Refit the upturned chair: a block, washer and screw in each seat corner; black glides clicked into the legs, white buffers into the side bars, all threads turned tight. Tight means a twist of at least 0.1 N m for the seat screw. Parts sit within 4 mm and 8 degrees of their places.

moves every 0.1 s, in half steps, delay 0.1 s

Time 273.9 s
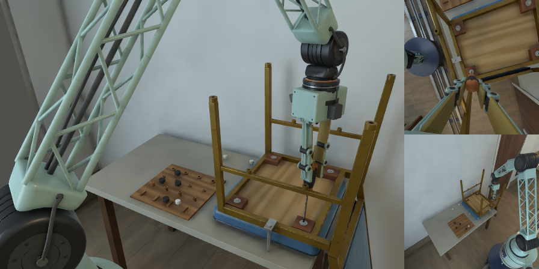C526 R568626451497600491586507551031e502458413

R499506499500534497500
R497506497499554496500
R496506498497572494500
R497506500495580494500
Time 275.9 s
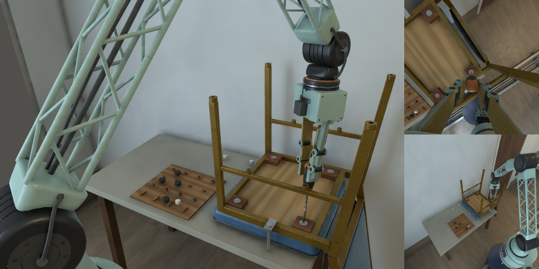C526 R566626452493599491533493406031e503458413

hold
hold
R500504503499516499500
R500506503497532497500
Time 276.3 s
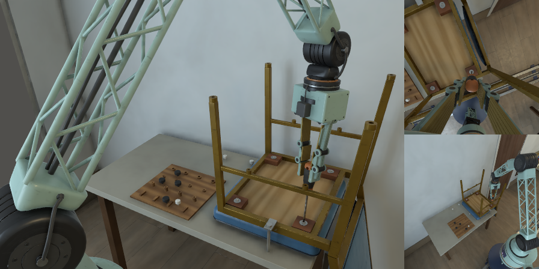C526 R566626452493599491543494410031e503458413

R499506501497538497500
R499508501499536496500
R500508500500524497500
hold
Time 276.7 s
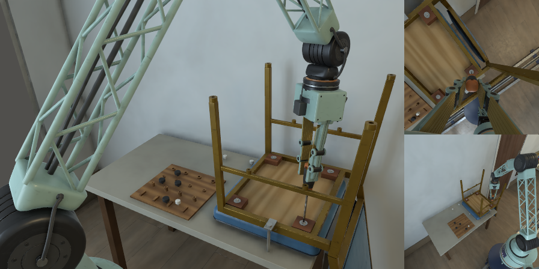C526 R566626452493599491519492402031e503459413

hold
hold
R500490500500498500500
R499472501500490500500
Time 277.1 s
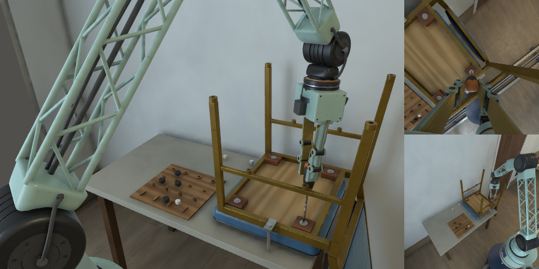C526 R566626452493599491518492402031e503459413

R491454505501478501500
R483458511504466504500
R471476519505452506500
R465490524508440506500
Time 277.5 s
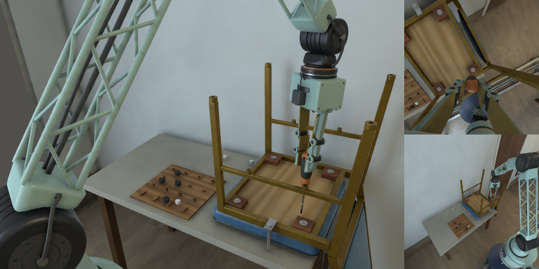C526 R563619454493599492538495408031e498455411

R461494528508434506500
R459496527508432506500
R459498527508432506500
R461498525510432507500
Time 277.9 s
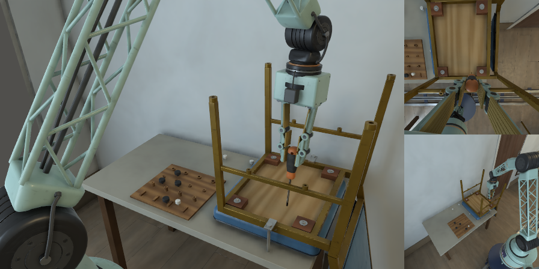C526 R554618460493600494579501438031e493452412

R461498525510432507500
R462500527508432506500
R461502528508432506500
R461506525508432506500
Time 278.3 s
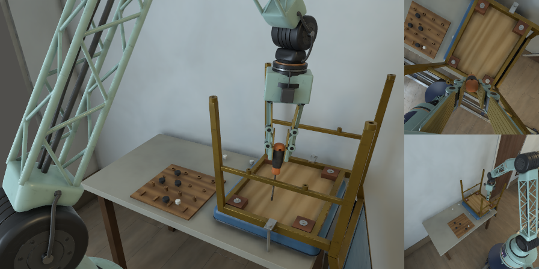C526 R546617466492600496599507486031e488451414

R459506524510432505500
R458506525510432505500
R461506525508432503500
R462508527508432503500
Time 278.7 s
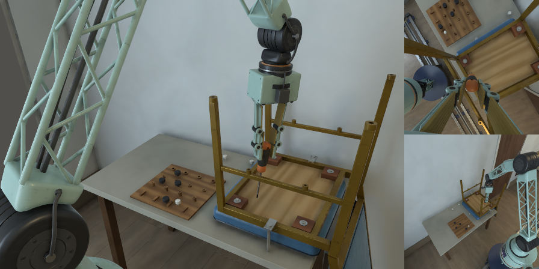C526 R537619471491600497592509538031e484450417

R459508524507432505500
R458508525508432506500
R459508527510432505500
R462510524510436505500
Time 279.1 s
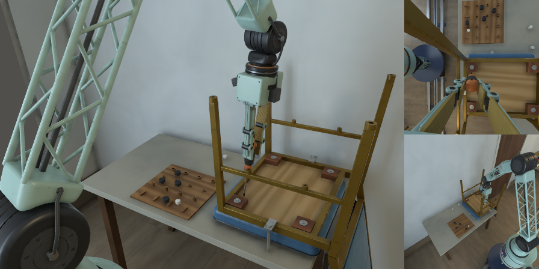C526 R528621477490599498560508580031e481450420

R468508519508448503500
R477506513506462503500
R487502507504480502500
R497500503501494501500
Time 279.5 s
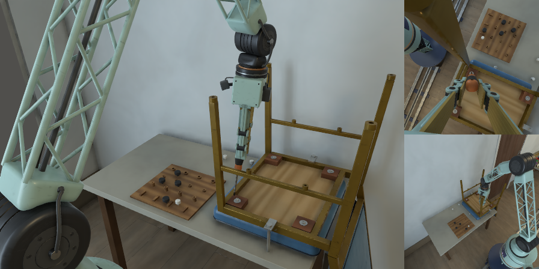C526 R522622481489599499528504596031e479450423

R501498499
hold
R501502499
R513504496
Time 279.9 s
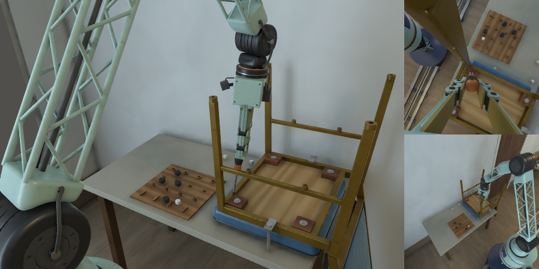C526 R522622481489599499527504596031e479450423

R524506494501500501500
R519510496
R507512499
R500510500
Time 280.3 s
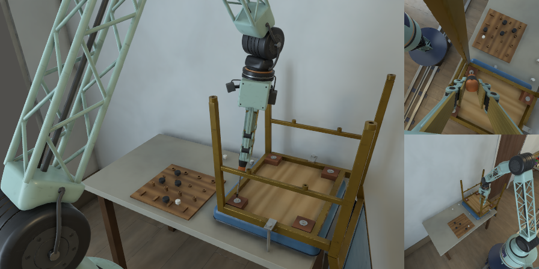C526 R525624480487599500527504596031e482452423

R499508499
R500508500
R500510500500504500500
R499508499496524498500
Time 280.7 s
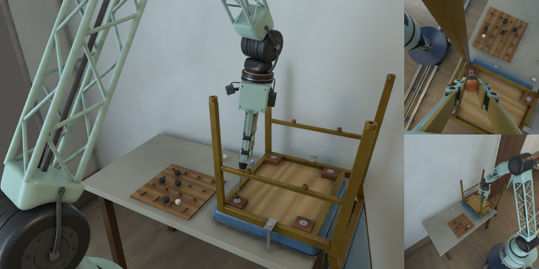C526 R525626480488599500527504596031e483452424

R497508497493550498500
R497508497490566498500
R497508497489574500500
R497508497489578500500
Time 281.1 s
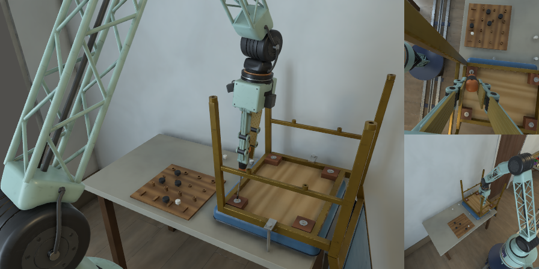C526 R525626479488599498562509578031e482452424

R496506496490578498500
R494506497490578498500
R496506498489578500500
R497506500489578500500
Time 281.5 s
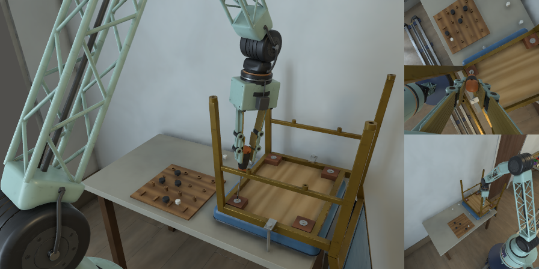C526 R524626479488599497595513529031e482453424

R496506498489580500500
R494506500487582498500
R496506501487582498500
R496506501487582498500
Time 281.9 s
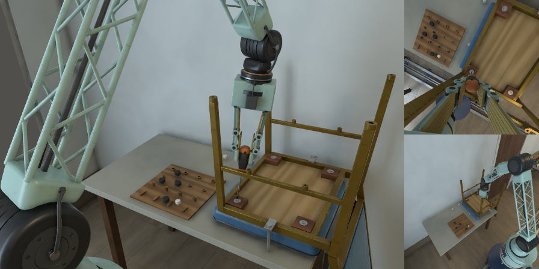C526 R523626479486599496594512469031e482453425

R496506501489582500500
R494506503487582498500
R496506504487582498500
R496506504487582498500
